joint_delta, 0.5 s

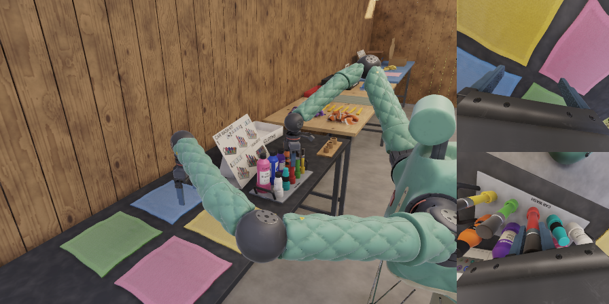R joints -21 132 24 131 119 -64 32, 561 -309 123, 0 0 -100, -31 95 0, 25. L joints 106 34 -93 82 102 -97 48, 888 175 183, 0 0 -100, 0 100 0, 110. Torso joints 452. Base. Camera 401 1067 774, 31 -87 -39, -95 -32 -5

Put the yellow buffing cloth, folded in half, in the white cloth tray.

R500500500500501500500523 B500500500
